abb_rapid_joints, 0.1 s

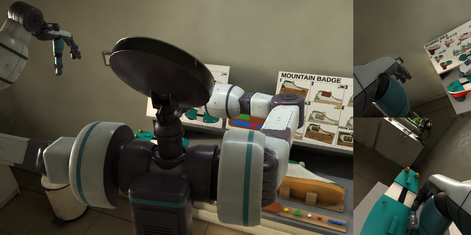R joints 88 16 -93 87 80 -46 -3, 649 218 211, 1 0 -100, 26 97 0, 4, tips 24 41 134, 27 74 136, 9 56 88. L joints -3 90 57 114 93 -97 24, 454 521 682, 0 0 -100, -100 0 0, 119, tips 21 14 152, 30 -130 154, 6 -130 154. Torso joints 557. Base. Camera -634 -244 1216, 79 26 -56, 24 -97 -10
T_ROB_R: MoveAbsJ [87.8,15.6,-93.1,87.4,80.1,-46.4,-3.0], vmax, fine, tool0;
T_ROB_R: g_MoveTo 3.5;
T_ROB_R: Set_thumb [24.5,40.7,133.8];
T_ROB_R: Set_index [26.6,73.6,136.1];
T_ROB_R: Set_middle [8.7,55.7,87.7];
T_ROB_L: MoveAbsJ [-3.1,89.7,56.8,114.4,92.9,-96.6,24.3], vmax, fine, tool0;
T_ROB_L: g_MoveTo 119.0;
T_ROB_L: Set_thumb [21.4,13.5,151.9];
T_ROB_L: Set_index [29.9,-129.6,153.6];
T_ROB_L: Set_middle [5.8,-130.1,154.5];
Set_torso [557.3];
Set_base [0.0,0.0,0.0];

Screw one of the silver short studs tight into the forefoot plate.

T_ROB_R: g_MoveTo 8.7;
T_ROB_R: Set_thumb [25.5,36.7,132.9];
T_ROB_R: Set_index [25.6,77.6,135.1];
T_ROB_R: Set_middle [8.7,55.7,87.8];
